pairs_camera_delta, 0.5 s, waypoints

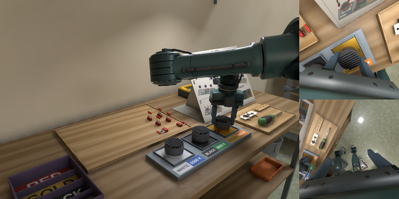R 712 -171 831, -2 93 37, 100 5 -7, 110. L 276 82 884, -2 93 37, 100 3 -3, 58. Base. Camera 447, 1 -93 -37

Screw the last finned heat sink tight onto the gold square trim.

R: position x=+0 y=+0 z=+0 | L: position x=+0 y=+1 z=+0 rotation rx=-0.5 ry=+30.9 rz=+12.7 grip=-6 | base forward=+0 left=+0 turn_left=+0.0
